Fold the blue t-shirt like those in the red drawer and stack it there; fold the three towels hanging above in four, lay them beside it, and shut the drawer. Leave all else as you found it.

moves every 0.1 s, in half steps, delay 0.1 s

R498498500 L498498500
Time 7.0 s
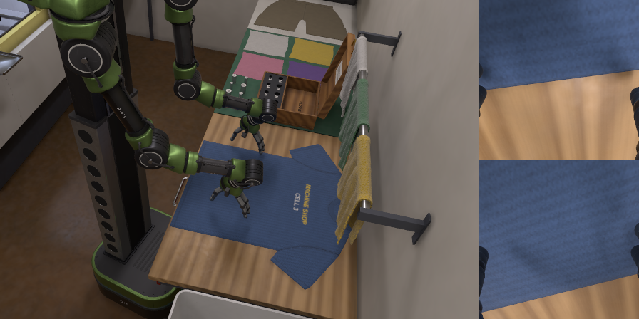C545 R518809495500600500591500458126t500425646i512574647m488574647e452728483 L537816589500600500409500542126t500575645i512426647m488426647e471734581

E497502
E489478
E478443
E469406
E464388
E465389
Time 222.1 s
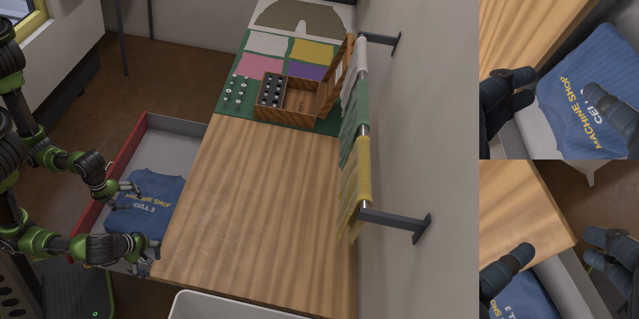C545 R457795418532595507439526425043t500469645i512529647m488530647e354778431 L433795482569569521440571463043t500530646i512471647m488470646e339779522

B551508421
B550508422
B548507425
B545507429
B542507434
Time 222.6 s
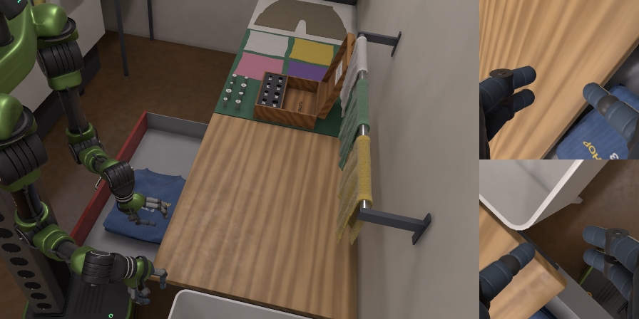C545 R462795395532595497420525446043t500469645i512529647m488530647e366778437 L458795463572570500432571482043t500530646i512471647m488470646e379779529

B537507441
B532506449
B527505457
B522504467
B515503477
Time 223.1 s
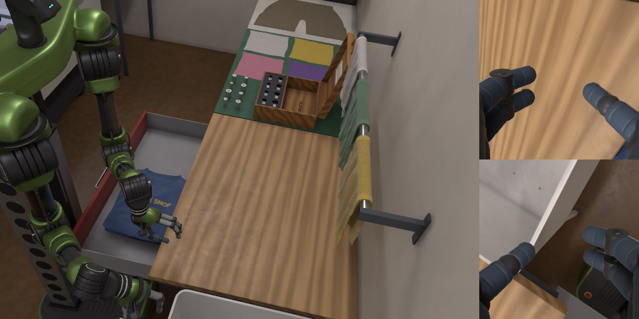C545 R461795380531595491411526462043t500469645i512529647m488530647e376778440 L470795448571569486429571495043t500530646i512471647m488470646e408779527

B508502487
hold
hold
hold
hold
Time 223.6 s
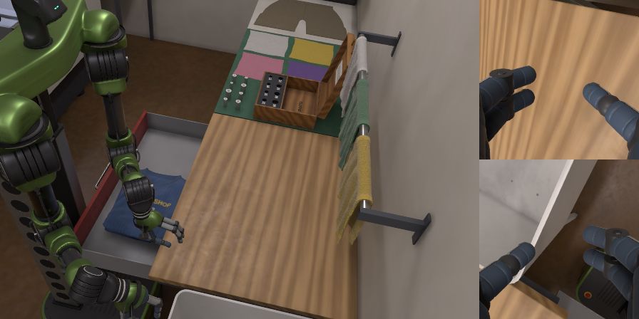C545 R460795377531595490410526466043t500469645i512529647m488530647e378778440 L472795444570569483429571498043t500530646i512471647m488471646e414779526

hold
hold
hold
hold
hold
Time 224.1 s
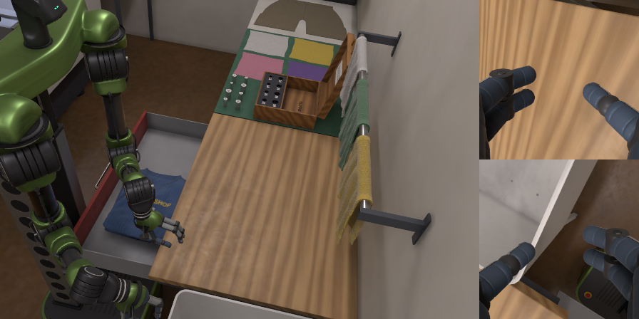C545 R460795377531595490410526466043t500469645i512529647m488530647e378778440 L472795444570569483429571498043t500530646i512471647m488470646e414779526

R513492506t500494500i500507499m500506499 L513492504503504495500t500506500i500493500m500494500
R530486508 L529486504506510491500
R551474512i500506500 L550476504511516484500
R566466515502502498500m500503500 L564468506514520477500
R579458519 L577460509517524474500
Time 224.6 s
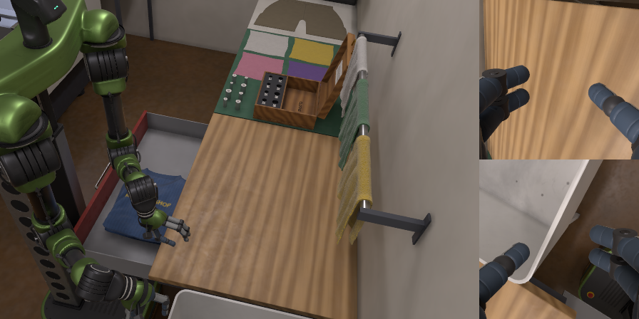C545 R466793378530595490409525466054t500464645i512535646m488535646e380779437 L477793444573566482434575505054t500536646i512465647m488465646e415779525

R586452524 L582454512519528472500
R589444525502502498500 L586448513521532471500
R589440527 L584444514521532471500
R587438528502504498500 L582440514523534471500
R583436528 L580438515523534473500
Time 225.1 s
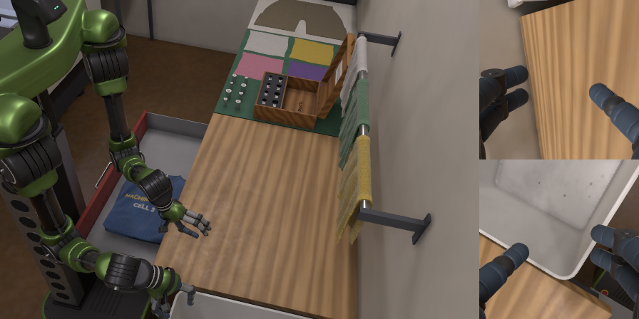C545 R484782382531595490409527468055t500464645i512536647m488536646e390780426 L495783446580554473453584529055t500536646i512465646m488465646e419778521

R581432529 L580434515526534475500
R580430531502502498500 L578432515526534478500
R578428531 L576428515526534478500
R578424531502502498500 L575426518529534480500
R576422532 L573424518529534482500
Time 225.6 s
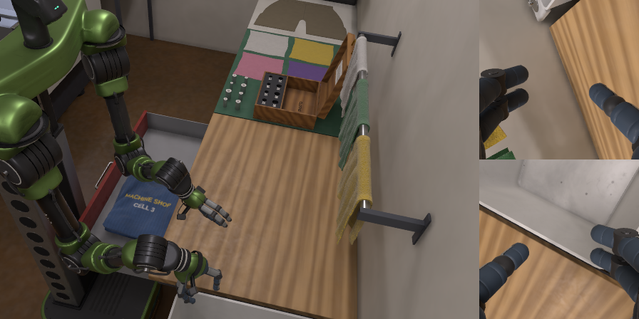C545 R501768388532594490409527470055t500464645i512536647m488536646e407777417 L512769448580546462478582553055t500536646i512465646m488465646e425777516

R574422532502504500500 L571422519531534484500
R570420533 L569422519532536486500
R570418533 L569420519532536487500
R567416531502502498500 L567418519533534489500
R566416534 L567416519533534491500
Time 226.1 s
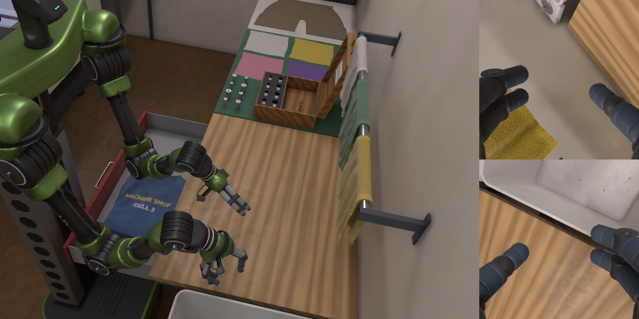C545 R515754393531595491408528472055t500464645i512536647m488536646e427770413 L526754451575547453500571571055t500536646i512465646m488465646e437772509

R564416534502502498500 L565414518533534491500
R563416532 L563414518533534491500
R562414533502504498500 L561414519533534493500
R562414533 L561412520536534495500
R560414533 L559412519536532497500
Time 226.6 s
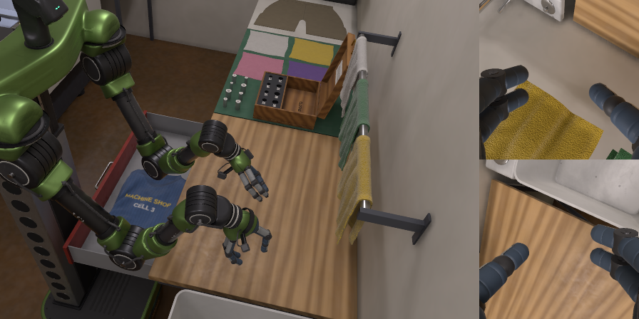C545 R531735400532594491408529474055t500464645i512536647m488536646e446759412 L541735454564556448525549583055t500536646i512465646m488465646e454762502

R558414533500502498500 L558412517536532497500
R557414531502502498500 L556414517536532497500
R555414532502502498500 L556414517536532499500
R555416530502504498500 L554414518536532499500
R553418530 L554416516536532499500
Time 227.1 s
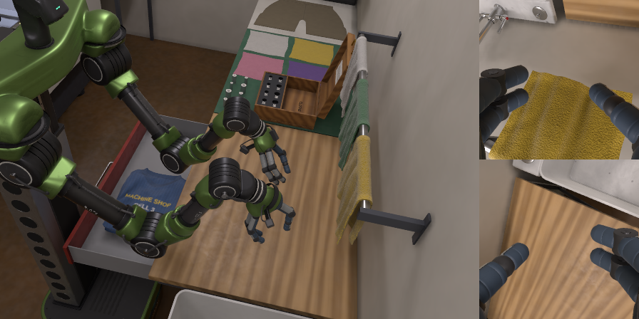C545 R544718406533594492408530476055t500464645i512536647m488536646e461744414 L554718457553569450546526585055t500536646i512465646m488465646e471746497

R553420530 L552418516536532499500
R551420531502502498500 L552420514536532497500
R551424529502502498500 L552420514536532497500
R550424525502502498500 L549424513536532497500
R550428525502502498500 L549426511536532497500
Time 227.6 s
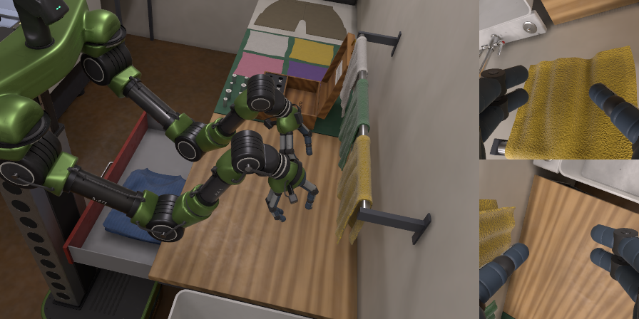C545 R555702412533594492407531478055t500464645i512536647m488536646e472728418 L565702460542581459565504576055t500536646i512465646m488465646e484727494

R549430523502504498500 L547430511534534495500
R547434521 L547432511534534495500
R547438521 L547436511534534495500
R547442519502502498500 L547440509534534495500
R546446517 L546444505531536494500
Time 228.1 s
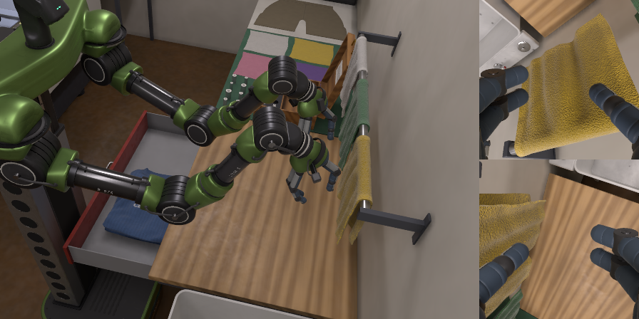C545 R565689416533594492407531480055t500464645i512536647m488536646e479711421 L575689462536588470580487559055t500536646i512465646m488465646e491709493

R545450513502504498500 L546450505531536494500
R545454513 L545454503529536492500
R545460511502504498500 L545460503529536492500
R545466509 L545466501527538493500
R544474506502502498500 L545474499527540493500
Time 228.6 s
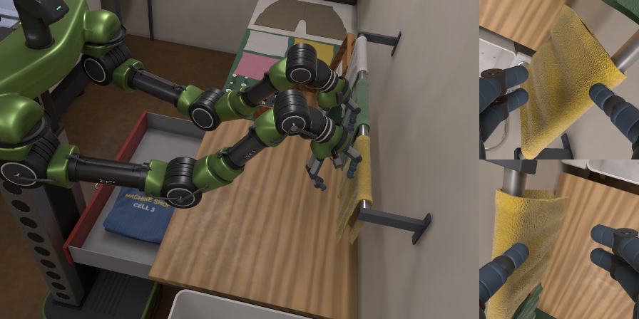C545 R577679419534594492407532482055t500464645i512536647m488536646e482696423 L586679463533593483592472528055t500536646i512465646m488465646e495693494

R543482502502502498500 L542480498527540493500
R541488500 L540488496525538491500
R538492498502502498500 L536492497521534492500
R530494498 L530496496517528493500
R522496498500502498500 L522496498513522495500
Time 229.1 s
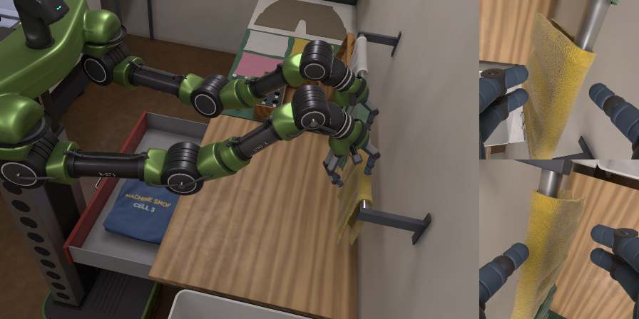C545 R586676419534594493407533484055t500464645i512536647m488536646e482684423 L595676463534594491594466499055t500536646i512465646m488465646e496682496

R512498498500502498500 L512498498507514496500
hold
hold
hold
hold
hold
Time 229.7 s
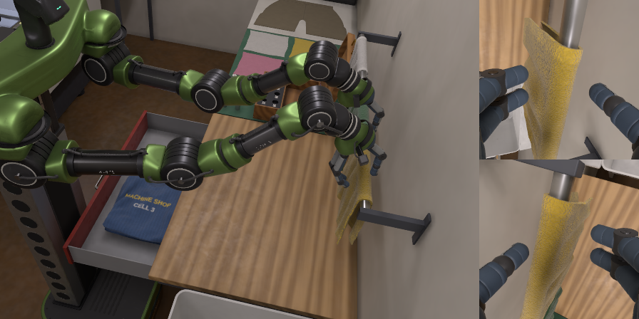C545 R589675419535593492407533485055t500464645i512536647m488536646e482679423 L598675462535593493593464488055t500536646i512465646m488465646e496678497

hold
R494498501 L494498501
hold
hold
L494500501
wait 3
R498504498 L498502500
R500508498 L500506502
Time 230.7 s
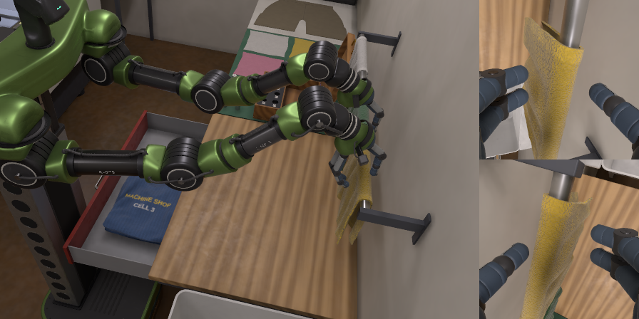C545 R589675419535593492407533485055t500464645i512536647m488536646e482679423 L598676462535593493593464488055t500536646i512465646m488465646e496679497

R504514497 L502514502500502500500
R508518498 L506518501
R510524498 L508524500
R512526498 L510526500
R513528495 L510526500
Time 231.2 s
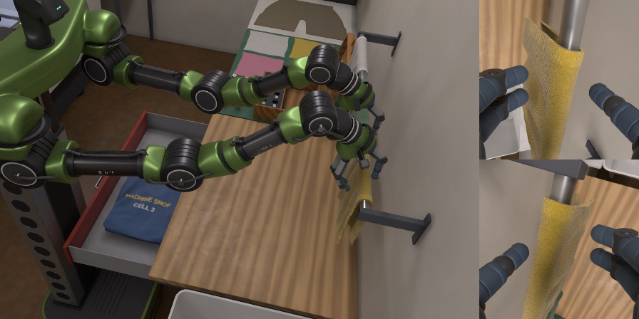C545 R591679418535593492407533485055t500464645i512536647m488536646e482680423 L600679462535593492593465487055t500536646i512465646m488465646e496679498

R513526495 L510526498
R511524496 L510524498
R509522496 L508522498
R506520499 L506520501
R504516499 L504514501
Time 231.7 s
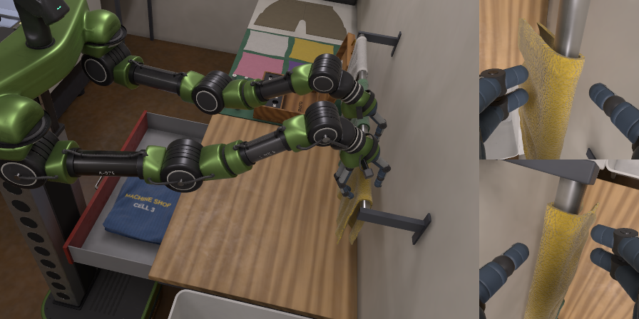C545 R594684417535594492407533485055t500464645i512536647m488536646e482680423 L603684461535594493593465487055t500536646i512465646m488465646e497680498

L500510502
R498504500500500498500
hold
hold
R494498501
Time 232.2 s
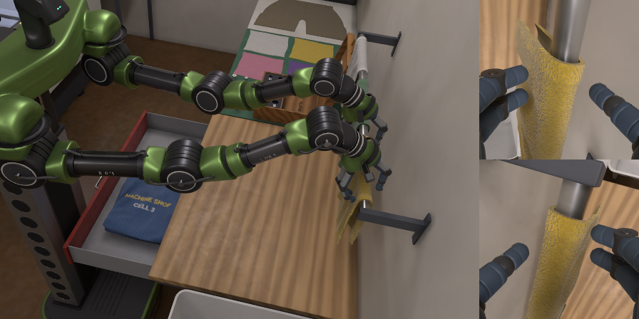C545 R596687417535593492407534485055t500464645i512536647m488536646e482681422 L604687461535593492593464487055t500536646i512465646m488465646e497680498

hold
hold
hold
R492498502
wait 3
Rt500504500i500496500m500496500 Lt500496500i500504500m500504500
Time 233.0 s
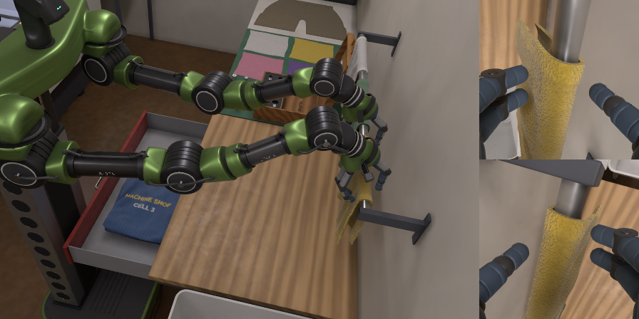C545 R595687417535593492407534485055t500464645i512536647m488536646e482681422 L604686461535593492593464487055t500536646i512465646m488465646e497680498

Rt500505500i500495500m500495500 Lt500495500i500505500m500505500
Ri500495500 Lt500495500
Rt500505500i500495500m500495500 Lt500495500i500505500m500505500
Rt500505500i500495500m500495500 Lt500495500i500505500m500505500
Rt500505500i500495500m500495500 Lt500494500i500505500m500505500
Rt500505500i500494500m500495500 Lt500494500i500505500m500505500
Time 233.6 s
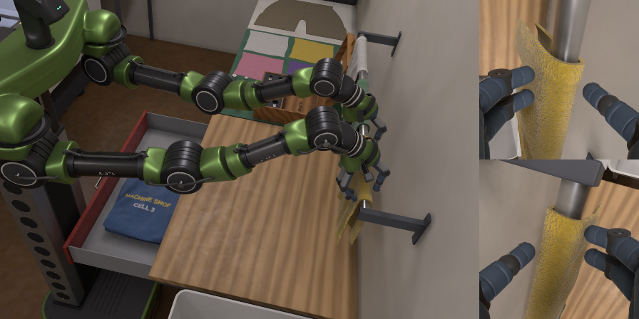C545 R595687417535593492407534485044t500469645i512531647m488530647e482681422 L604686461535593492593464487043t500530646i512470647m488470647e497680498

Rt500505500i500494500m500495500 Lt500494500i500505500m500505500
Rt500505500i500494500m500495500 Lt500494500i500505500m500505500
Rt500505500i500494499m500495500 Lt500494500i500505500m500505500
Rt500505500i500493499m500495500 Lt500494500i500505500m500505500
Rt500505500i500493499m500495500 Lt500493499i500505500m500505500
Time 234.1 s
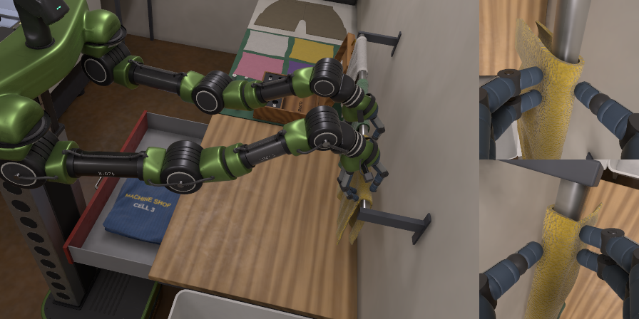C545 R595686417535593492407534485031t500477645i512526647m488523646e482681422 L604686461535593492593464487028t500523646i512477647m488477647e497680498

Rt500505500i500498499m500495500 Lt500498499i500505500m500505500
Rt500506500m500495500 Li500506500m500506500
Rt500501499m500495500 Li500506500m500507500
Rm500494500 Li500507499m500507499
Ri500499500 Li500508499m500508499
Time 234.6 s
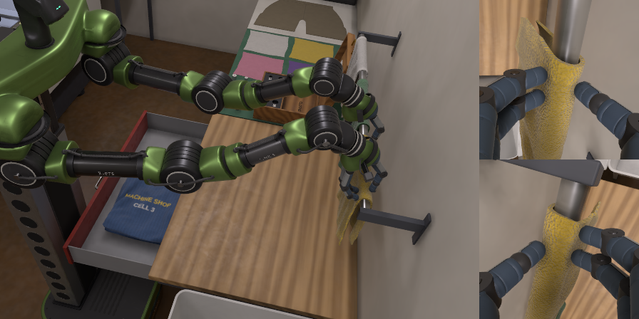C545 R595686417536593492407534485026t500479647i512526647m488518647e482681423 L604686461535593492593464487025t500523646i512481648m488480648e497680498

Rm500493499 Li500508499m500504499
Rt500501500m500492499 Lt500495498i500505498m500505498
Rt500504499i500497499m500495498 Lt500491497i500508497m500509497
Rt500508498i500494499m500492497 Lt500487496i500511496m500512496
Rt500513496i500491498m500489496 Lt500487496i500511496m500512496
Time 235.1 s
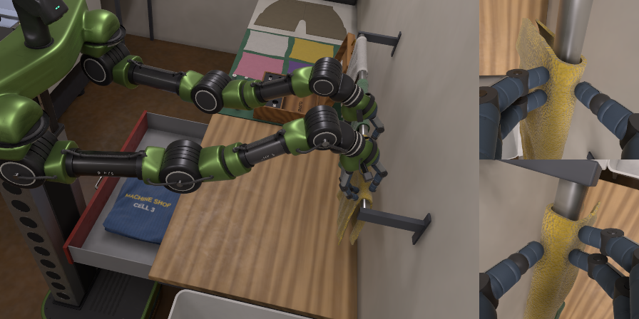C545 R595686417535593492407534485026t500477646i512525647m488515648e482681422 L603686461535593492593464487023t500523646i512483648m488482648e497680498

Ri500492498m500489496
Ri500493498
Rt500508497m500492497 Lt500494498i500507498
Rt500506498i500496499 Lm500506498
hold
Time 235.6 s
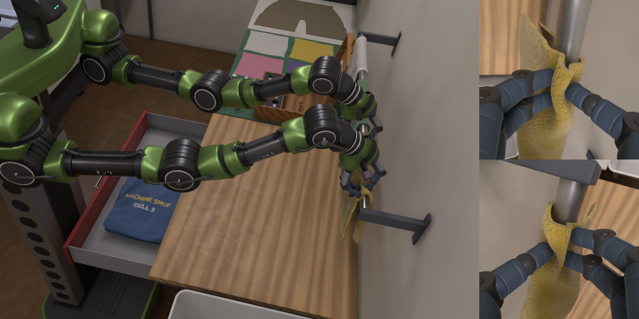C545 R594685417536593492407535485010t500486643i512518645m488509645e482680422 L603685461535593492592464487008t500514643i512489646m488489645e497679498

hold
Rm500494498
hold
hold
hold
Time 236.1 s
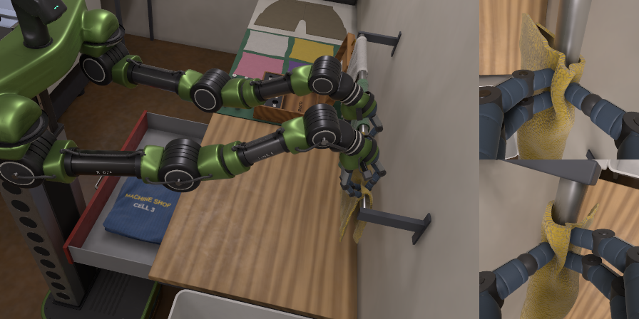C545 R594685417536593492407535485008t500487643i512517645m488509645e482680422 L603685461535593492592464487007t500513643i512489646m488489645e497679498

hold
hold
hold
hold
hold
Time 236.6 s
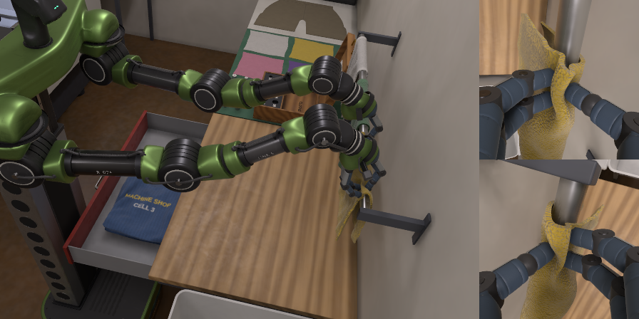C545 R594685417536593492407535485008t500487643i512517645m488508645e482680422 L603685461535593492592464487007t500513643i512489646m488489645e497679498

hold
hold
hold
hold
hold
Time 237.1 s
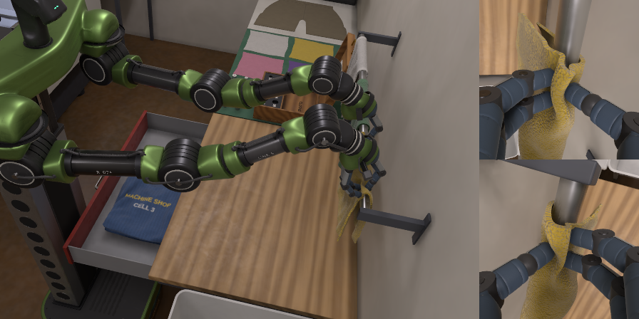C545 R594685417536593492407535485008t500487643i512517645m488508645e482680422 L603685461535593492592464487007t500513643i512489646m488489645e497679498

hold
hold
hold
hold
hold
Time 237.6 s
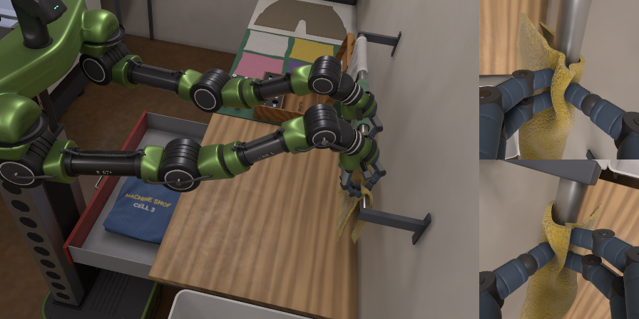C545 R594685417536593492407534485008t500487643i512517645m488508645e482680422 L603685461535593492592464487007t500513643i512489646m488489645e497679498

hold
hold
hold
hold
hold
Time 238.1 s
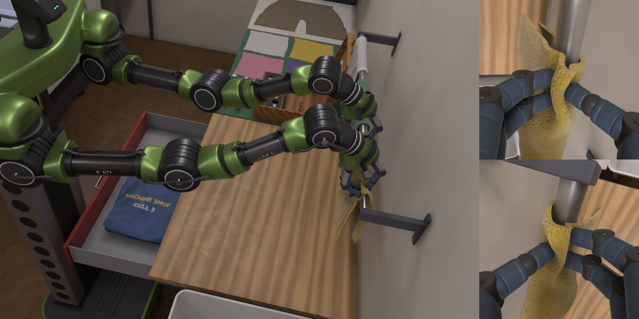C545 R594685417536593492407534485008t500487643i512517645m488508645e482680422 L603685461535593492592464487007t500513643i512489646m488489645e497679498

hold
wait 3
R502508500t500507498i500495499m500492498 L502508502t500493498i500509497m500508497
R502506500t500514493i500489496m500486494 L502506502t500485494i500515494m500514495
R500504500t500518492i500486495m500483493 L502504502t500482491i500517492m500517493
R500504500t500517492i500486495m500483492 L500504502t500483491i500517492
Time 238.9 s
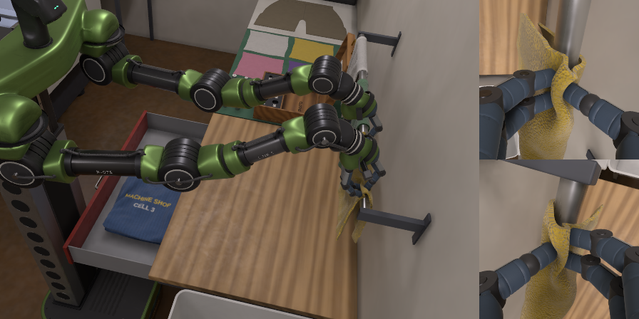C545 R594685417536593492407534485003t500491641i512514644m488508645e482680422 L603685461535593492592464487004t500511642i512490646m488491645e497679498

R500502500 L500504500t500483491i500518492m500516493
R500500500m500482492 L500502500i500517492
R498500500 L498500500t500484492
R498498500t500514493
R498496500m500481492 L496498503
